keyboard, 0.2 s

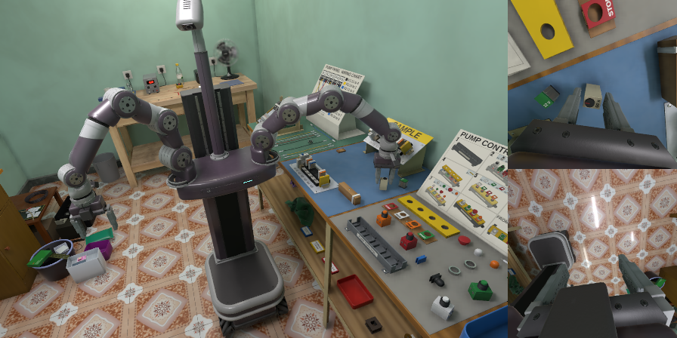R -606 636 759, 0 100 0, -95 0 -30, 94. L 487 727 1043, 0 100 0, -97 0 24, 42. Base. Camera 776, -5 51 86, 99 10 0

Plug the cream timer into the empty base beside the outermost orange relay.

L> a1 f1 x42
